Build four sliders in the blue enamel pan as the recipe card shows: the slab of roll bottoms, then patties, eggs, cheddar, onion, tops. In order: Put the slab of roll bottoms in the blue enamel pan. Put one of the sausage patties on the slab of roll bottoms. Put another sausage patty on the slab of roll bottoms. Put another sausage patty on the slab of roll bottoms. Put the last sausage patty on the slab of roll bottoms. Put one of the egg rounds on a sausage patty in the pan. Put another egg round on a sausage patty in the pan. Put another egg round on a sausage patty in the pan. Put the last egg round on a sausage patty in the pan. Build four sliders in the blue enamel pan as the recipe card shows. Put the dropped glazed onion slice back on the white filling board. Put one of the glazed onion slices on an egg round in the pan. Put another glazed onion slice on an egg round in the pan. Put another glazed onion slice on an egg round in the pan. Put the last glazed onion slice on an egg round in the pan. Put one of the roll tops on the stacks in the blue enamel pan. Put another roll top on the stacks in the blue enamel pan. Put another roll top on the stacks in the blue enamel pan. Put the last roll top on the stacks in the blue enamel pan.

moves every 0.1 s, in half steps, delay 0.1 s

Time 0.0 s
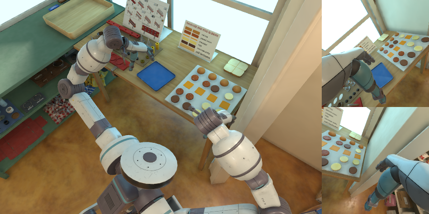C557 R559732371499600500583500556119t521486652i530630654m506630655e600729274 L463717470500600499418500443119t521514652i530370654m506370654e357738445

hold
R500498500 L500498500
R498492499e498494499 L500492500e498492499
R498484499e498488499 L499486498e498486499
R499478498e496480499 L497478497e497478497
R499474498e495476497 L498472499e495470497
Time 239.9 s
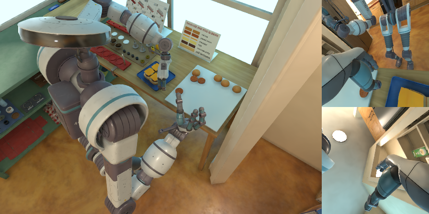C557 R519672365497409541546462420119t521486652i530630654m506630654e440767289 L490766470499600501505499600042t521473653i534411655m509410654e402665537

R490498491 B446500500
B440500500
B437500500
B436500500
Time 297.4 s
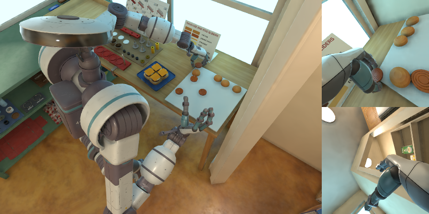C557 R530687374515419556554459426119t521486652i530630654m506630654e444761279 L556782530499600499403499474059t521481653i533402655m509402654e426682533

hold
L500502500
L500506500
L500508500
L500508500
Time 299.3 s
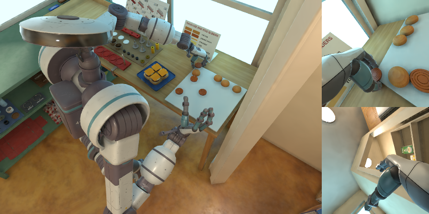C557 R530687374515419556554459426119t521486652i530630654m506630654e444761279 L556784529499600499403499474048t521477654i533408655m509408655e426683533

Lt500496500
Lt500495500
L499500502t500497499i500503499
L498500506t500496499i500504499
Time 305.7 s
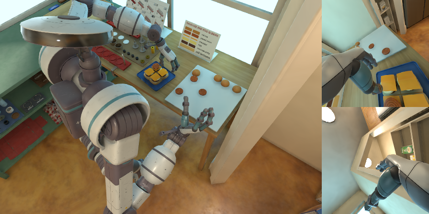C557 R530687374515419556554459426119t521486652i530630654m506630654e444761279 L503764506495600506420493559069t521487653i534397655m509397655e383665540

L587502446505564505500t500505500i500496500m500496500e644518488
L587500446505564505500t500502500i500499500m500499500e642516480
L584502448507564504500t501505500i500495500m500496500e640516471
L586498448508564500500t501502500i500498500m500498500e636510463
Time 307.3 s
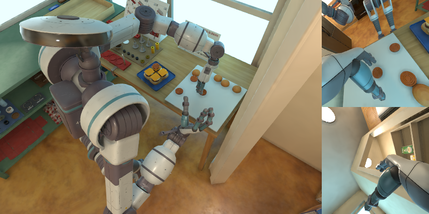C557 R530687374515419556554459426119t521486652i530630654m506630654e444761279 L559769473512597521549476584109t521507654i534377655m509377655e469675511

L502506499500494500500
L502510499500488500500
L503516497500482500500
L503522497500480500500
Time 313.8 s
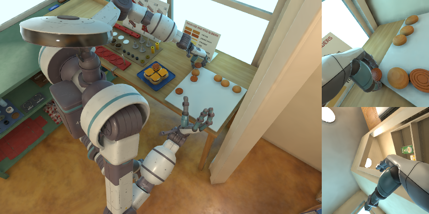C557 R530687374515419556554459426119t521486652i530630654m506630654e444761279 L556784529499600499403499474047t522477654i534410655m509410655e434667532

L500500508t500497499i500503499m500502499
L500500508
Lt500496499
Lm500502500
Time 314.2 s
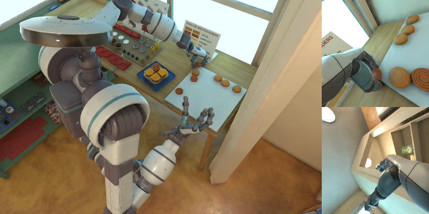C557 R530687374515419556554459426119t521486652i530630654m506630654e444761279 L556784531499600499403499474046t521477653i534411654m509410654e434667532

hold
L500498500
L500488500
L500472500e498476501
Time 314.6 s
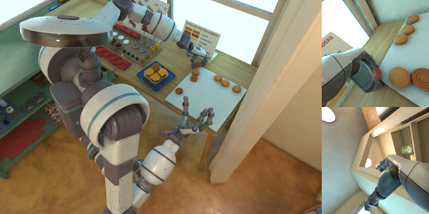C557 R530687374515419556554459426119t521486652i530630654m506630654e444761279 L556783531499600499403499474045t521477653i534411654m509410655e434667532

L496450499e491460504
L491432496500502500500
L475424493499510502500
L459424491499520502500e439466521
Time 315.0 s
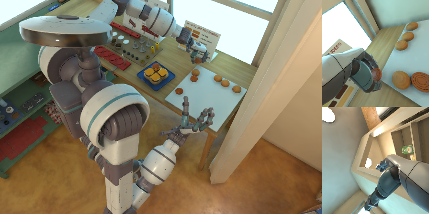C557 R530687374515419556554459426119t521486652i530630654m506630654e444761279 L553770530499600500403499477045t521477653i534411654m509410655e429657534

L441450489500532500500
L425484484500542500500
L422498483498548499500
L422500483498550501500e413538516
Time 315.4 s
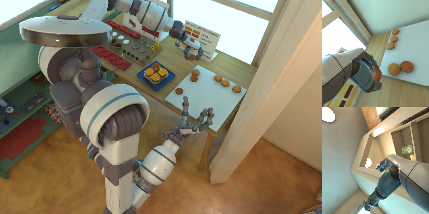C557 R530687374515419556554459426119t521486652i530630654m506630654e444761278 L541763527499600501400499501045t521477653i534411654m509410655e417654537

L422500483498550501500e405568514
L414500481498552499500e401580507
L404498481498558499500e402574501
L394500478498564499500e414552498
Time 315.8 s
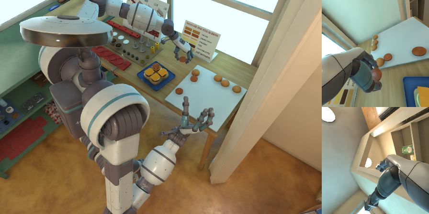C557 R530687374515419556554459426119t521486652i530630654m506630654e444761278 L524763523500600502407499538045t521477653i534411654m509410655e398665540

L389506475498566501500e431532496
L391500475498568501500e441516495
L391500475498568501500e452508495
L389504473497570503500e458506495
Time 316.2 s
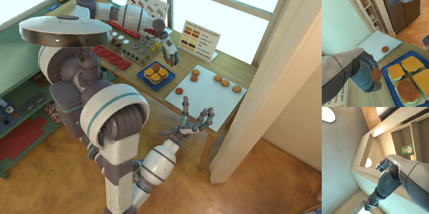C557 R530687374515419556554459426119t521486652i530630654m506630654e444761278 L501763518501600502436499577045t521477653i534411654m509411655e381672539

L389502475497570503500e466502495
L391500475497568503500e466496495
L395504476497564503500e470496496
L410504480499556504500
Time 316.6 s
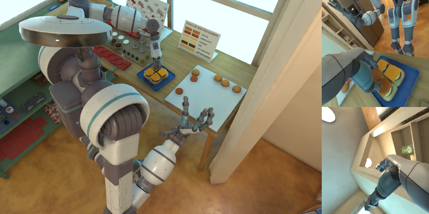C557 R530687374515419556554459426119t521486652i530630654m506630654e444761278 L477763512502600500481500598045t521477653i534411654m509411655e372672538

L440504486499538504500
L467506493499520504500
L486504496499508504500
hold
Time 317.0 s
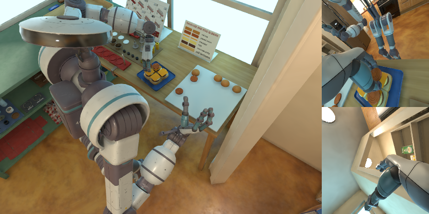C557 R530687374515419556554459426119t521486652i530630654m506630654e444761279 L466764510501600500505500600045t521477653i534411654m509411655e367672537

hold
L500502500499500502500
L500506500
L500520500
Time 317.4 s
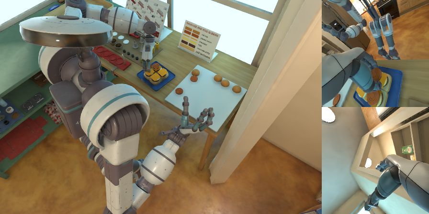C557 R530687374515419556554459426119t521486652i530630654m506630654e444761279 L466764510500600499505501600045t521477653i534411654m509411655e367672537

L500534500
L500538500
L499532502
L499516502
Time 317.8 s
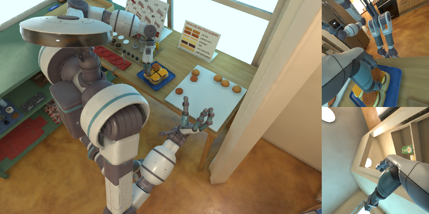C557 R530687374515419556554459426119t521486652i530630654m506630654e444761279 L466771510499600499505501600045t521477653i534411654m509411655e369675537

hold
hold
hold
Lt500499500i500499500m500499500
Lt500503500i500494500m500495500
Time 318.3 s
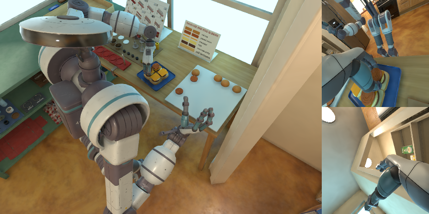C557 R530687374515419556554459426119t521486652i530630654m506630654e444761279 L466772510500600499505501600045t521477653i534411654m509411655e369675537

Lt500505500i500492500m500492500
Lt500505500i500493500m500493500
hold
hold
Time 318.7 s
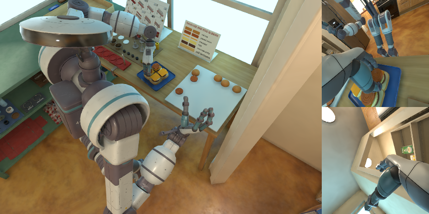C557 R530687374515419556554459426119t521486652i530630654m506630654e444761279 L466772510500600499505501600057t521481653i534404654m509403655e369675537

hold
hold
hold
L504486501
L512472501500498500500t500501500e505484503
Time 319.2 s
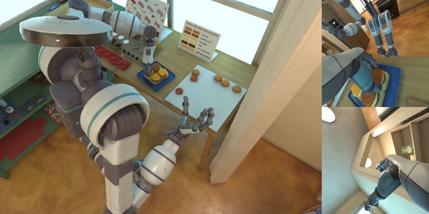C557 R530687374515419556554459426119t521486652i530630654m506630654e444761279 L466771510500600499505501600060t521482653i534402654m509402655e369675537

L532464504504488501500t500504500i500496500m500496500
L555466510506474502500t500501500i500499500m500499500
L577478514508458502500t500503500i500496500m500497500
L593492516510446503500t500501500i500499500m500499500
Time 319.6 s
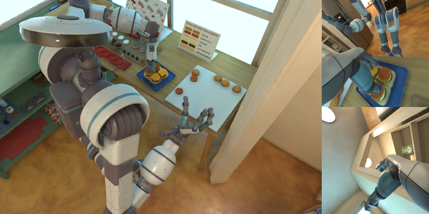C557 R530687374515419556554459426119t521486652i530630654m506630654e444761279 L474765511499600502492497600064t521484653i534400654m509400655e372673538

L601500518512440503500t500505500i500496500m500496500e546494506
L601502518514438502500t500501500i500499500m500499500e552488506
L603500519514440504500t500504500i500496500m500496500e557488505
L601502518511440505500t500501500i500499500m500499500e567490503
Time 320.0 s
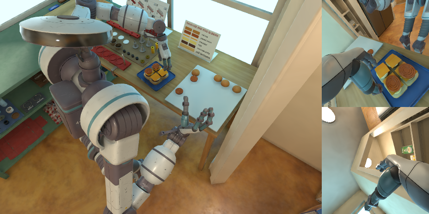C557 R530687374515419556554459426119t521486652i530630654m506630654e444761279 L495764516492599510450488586070t521487653i534397654m509397655e382672539

L603502519511440507500t500504500i500496500m500496500e574488501
L602500521511440507500t500501500i500499500m500499500e579486498
L590504518509444506500t500504500i500496500m500496500e575486497
L576510516509452504500t500507500i500494500m500494500e566488495
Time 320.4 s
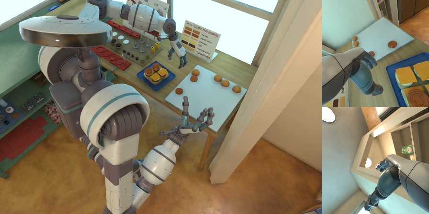C557 R530687374515419556554459426119t521486652i530630654m506630654e444761279 L516764520481598510420478556075t521490653i534394654m509394655e399669540

L547520510506470502500t500510500i500491500m500490500e545498495
L523522506t500511500i499489500m500489500
L505520503t500511500i499489500m500489500
L502506501t500508500m500492500
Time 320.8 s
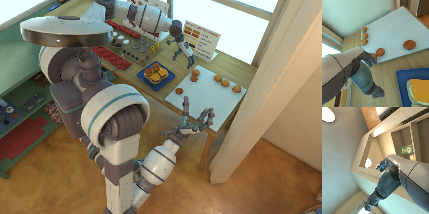C557 R530687374515419556554459426119t521486652i530630654m506630654e444761279 L525769522477597509412475540098t521501653i534383655m509383655e410669539

Li500496500
hold
L500504500
L498516499
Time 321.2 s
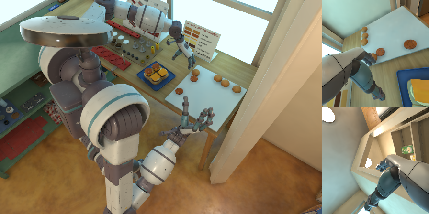C557 R530687374515419556554459426119t521486652i530630654m506630654e444761279 L525769522478597510412476540110t521507653i533377655m509377655e410669539

L498530499
L500538500502500501500
L504536499
L517524492
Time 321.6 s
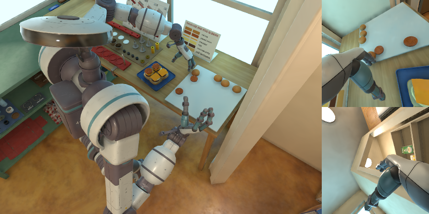C557 R530687374515419556554459426119t521486652i530630654m506630654e444761279 L525775522477597510412475540110t521507653i533377655m509377655e411672538

L528510487501502498500
L540500482e540500490
L545500479e547500488
L547500477500500500500e549502488
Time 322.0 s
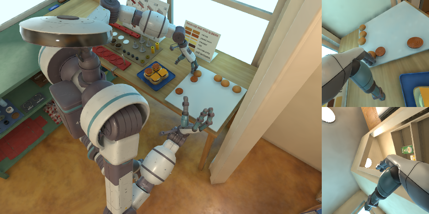C557 R530687374515419556554459426119t521486652i530630654m506630654e444761279 L532777519478597511412476541110t521507653i533377655m509377655e416674537

L542504480
L535500484
L526498488
L514502493
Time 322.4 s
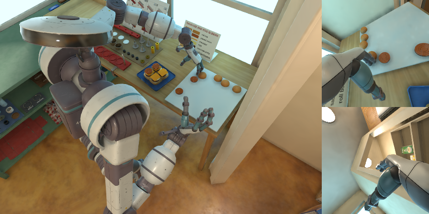C557 R530687374515419556554459426119t521486652i530630654m506630654e444761279 L540777515478597510412476540110t521507653i533377655m509377655e425675534

hold
L500500500
hold
L500498500
